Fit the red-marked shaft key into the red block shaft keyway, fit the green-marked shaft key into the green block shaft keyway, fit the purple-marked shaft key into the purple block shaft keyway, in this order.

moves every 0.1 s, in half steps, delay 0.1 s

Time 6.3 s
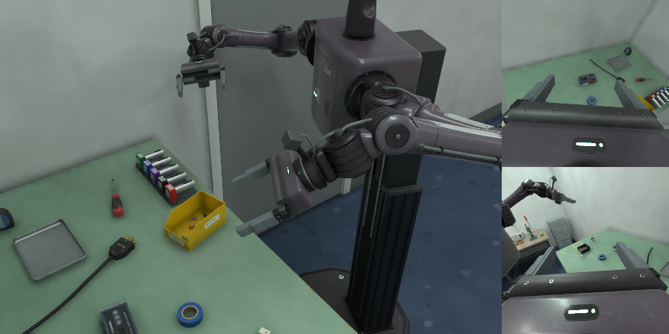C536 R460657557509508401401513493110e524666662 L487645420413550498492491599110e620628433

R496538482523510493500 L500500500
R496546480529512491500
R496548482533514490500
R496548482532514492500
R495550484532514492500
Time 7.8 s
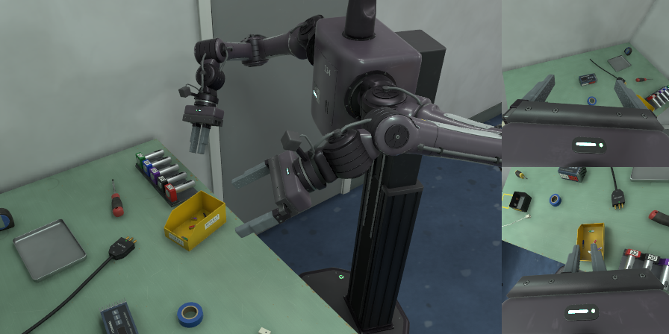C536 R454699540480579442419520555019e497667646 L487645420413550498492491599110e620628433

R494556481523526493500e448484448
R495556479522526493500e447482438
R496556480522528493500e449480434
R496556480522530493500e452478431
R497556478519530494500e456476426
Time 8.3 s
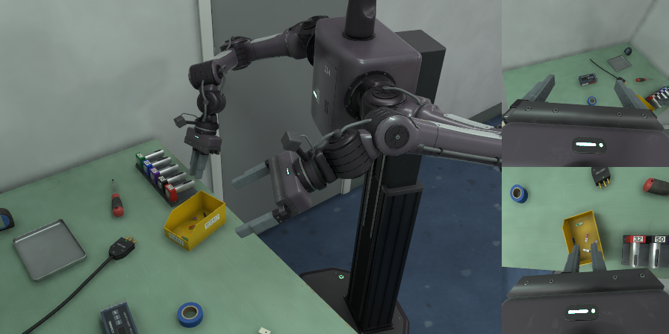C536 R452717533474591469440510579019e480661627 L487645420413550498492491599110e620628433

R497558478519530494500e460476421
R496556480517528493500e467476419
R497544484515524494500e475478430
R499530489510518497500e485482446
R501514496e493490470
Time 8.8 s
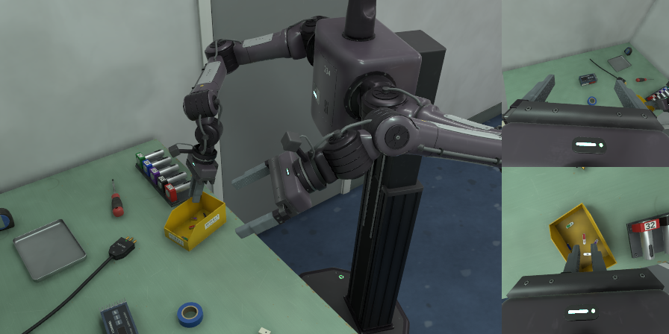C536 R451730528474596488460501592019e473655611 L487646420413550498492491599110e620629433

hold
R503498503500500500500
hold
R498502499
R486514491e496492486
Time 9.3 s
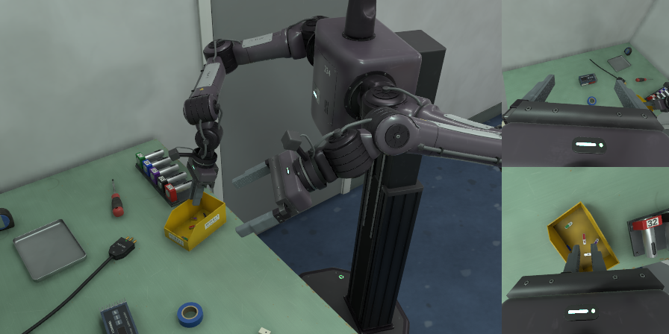C536 R451731528474596490462500592019e472654607 L487645420413550498492491599110e620629433

R477528486e495488479
R480550489e499506478
R489570494
R498570499498500499500
R501558503e512538496
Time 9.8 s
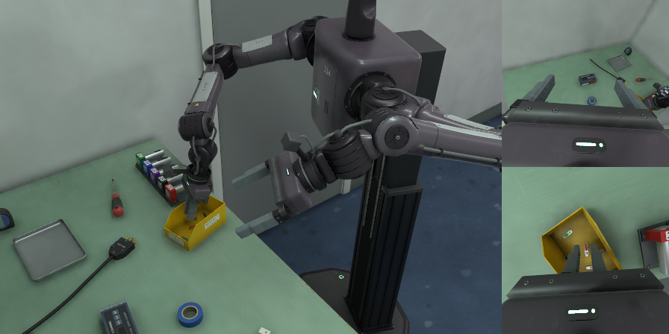C536 R446745524475596490462500592019e472656603 L487646420413550498492491599110e620629433

R503542503
R503528503
R501512503
hold
hold
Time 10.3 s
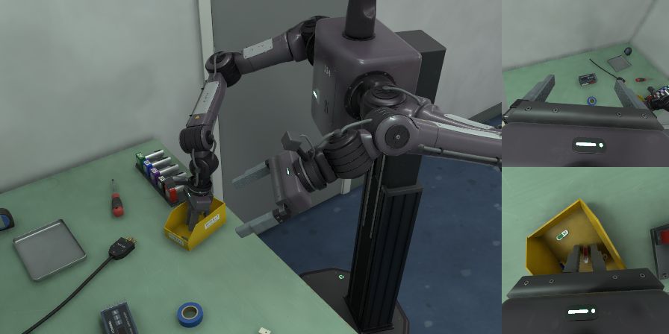C536 R446753525475596489462500592019e474662602 L487645420413550498492491599110e620628433

hold
hold
hold
R503498503
hold
hold
R501498503
hold
R501498503500500500481
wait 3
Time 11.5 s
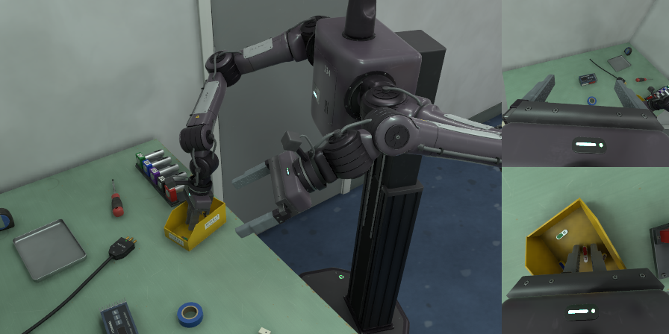C536 R447753525475596489462500592019e474662603 L487645420413550498492491599110e620628433

hold
hold
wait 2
R501476503
R501450503
R502422501
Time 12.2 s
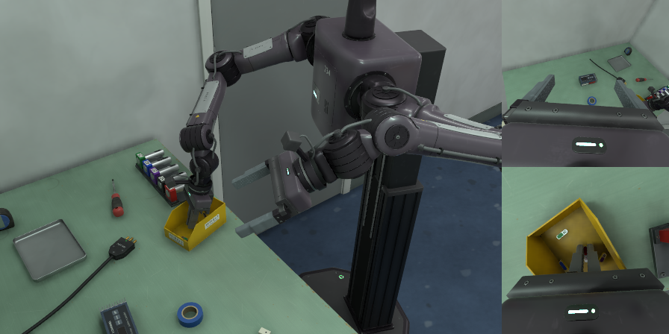C536 R447751525475596489462500592007e473661603 L487646420413550498492491599110e620629433

R503406503
R501396509499498502500e484430509
R501400522498498506500e485412525
R500426555495494513500e501432564
R503456584492490518500
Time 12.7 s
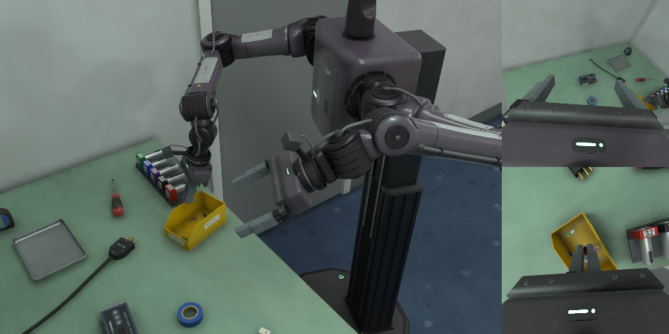C536 R446726527472595488461500592007e470645607 L487646420413550498493491599110e620629433

R505480601492488518500
R506500606494486513500
R507520602499486504500
R509532598503488497500
R510542592506490489500
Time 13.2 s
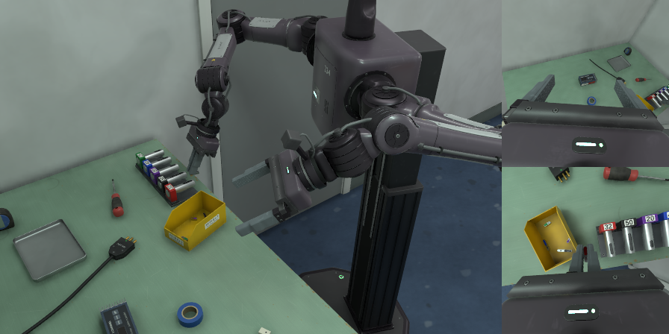C536 R448722553463590479451499587007e482642639 L487645421413550498493491599110e620629433

R511548584507490486500
R509542566506492487500
R508530545506494489500
R504514525
R502502507
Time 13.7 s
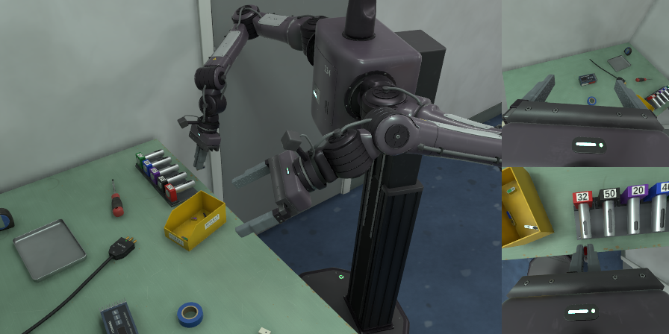C536 R450733573474595482443501582007e493643651 L487645420413550498493491599110e620629433

hold
hold
hold
hold
R488504492504500495500
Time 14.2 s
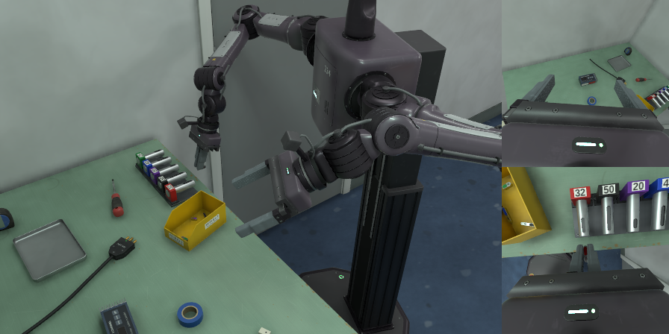C536 R450734573475595482443500582007e493643651 L487645420413550498493491599110e620629433

R474508483510498489500
R465510473512498485500
R465510471512500483500
R472512476511500487500
R480512485507500492500
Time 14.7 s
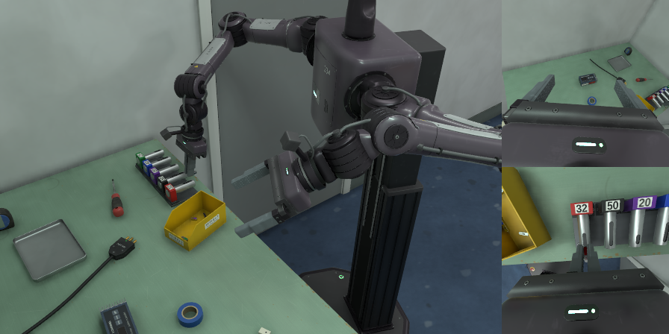C536 R442737567487599491442500582007e482644639 L486646420413550498492491599110e620629433

R489514494504500495500
R496514499
R500510500
hold
hold
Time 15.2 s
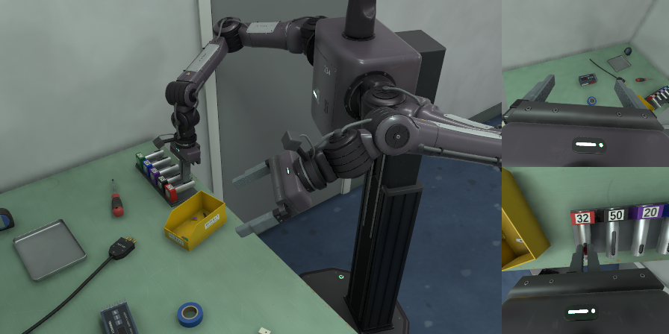C536 R440740565490599494442500582007e478646631 L487645420413550498492491599110e620629433

hold
R501502503
R501508503
R500508500
R498504499
R497500497
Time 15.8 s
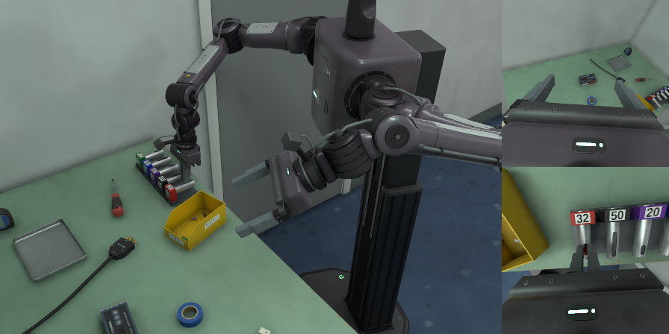C536 R439742565490599494442500582007e478646631 L487645420413550498492491599110e620629433

R495498496497500503500
R497498497493500508500
R498500499489500513500
R498502499488500517500
R500504500488500515500
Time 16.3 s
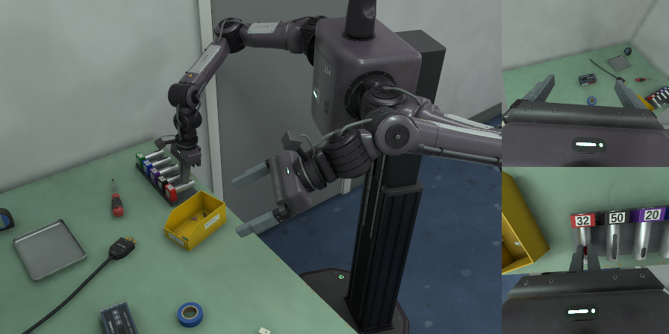C536 R439742565485598490442500582007e480647634 L487645420413550498493491599110e620629433

R502502501493500508500
R501502503
hold
hold
hold
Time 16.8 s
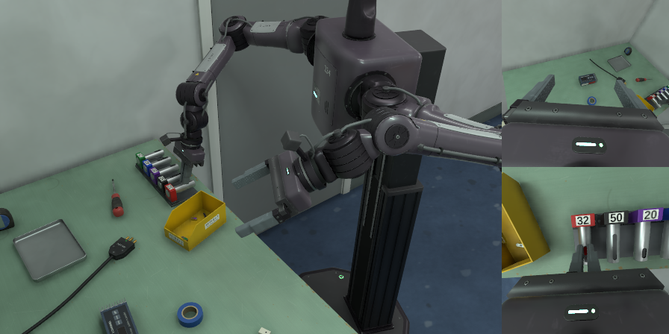C536 R439742565478596485442500582007e483648639 L487646420413550498492491599110e620629433

hold
R502502501499500502510
hold
R502502501500500500500
hold
hold
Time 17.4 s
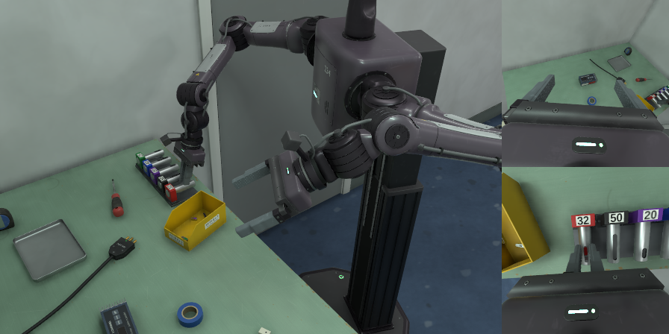C536 R439742565478596485442500582017e483648639 L487645420413550498492491599110e620629433

hold
R503494503
R504488501
R506486494
R513492487
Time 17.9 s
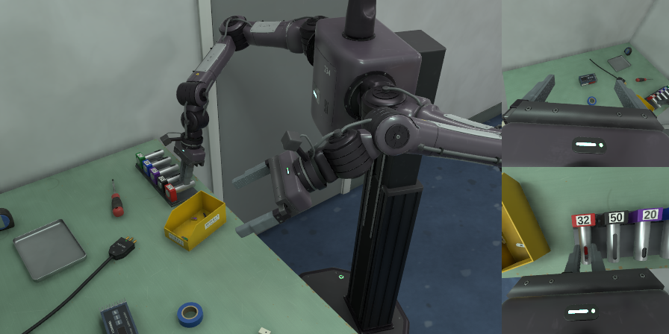C536 R439741565478596485442500582017e483647639 L487645420413550498492491599110e620629433

R513502487
R508510494
R502510501
hold
R501504503
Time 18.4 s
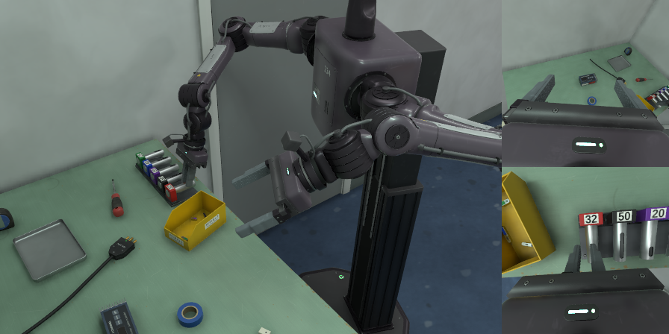C536 R441742562478596485442500582017e482648638 L487645420413550498492491599110e620629433

hold
hold
R501482503
R500456500500502500500
R501436485497510503500
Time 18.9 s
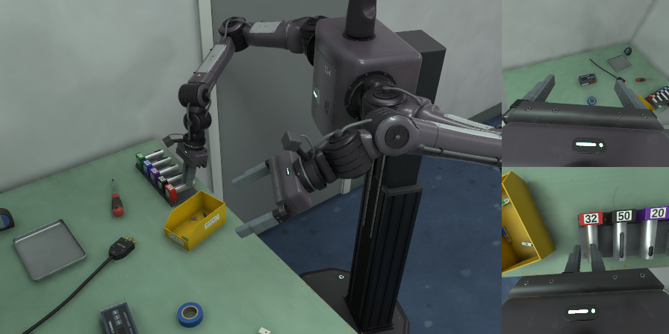C536 R441739562478596485442500582017e482646638 L487646420413550498493491599110e620629433

R503432472493520508500
R503446461490528509500
R500464456490532509500e481494470
R500476451490534509500e476496460
R502482452489534507500
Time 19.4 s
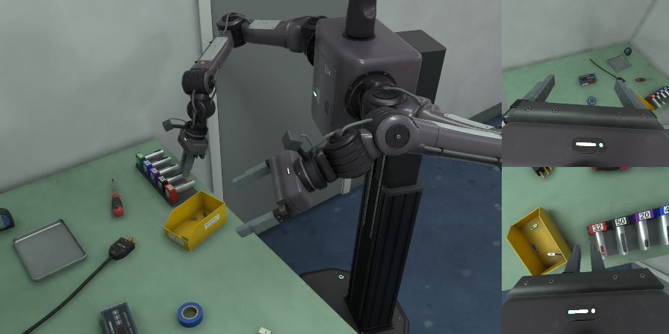C536 R441726554468594484460502592017e480644635 L487645420413550498492491599110e620629433

R504486453490534505500
R504488453490534503503
R504492451492536499500
R506498451492536497500e475498430
R508502452493534496500e476476428
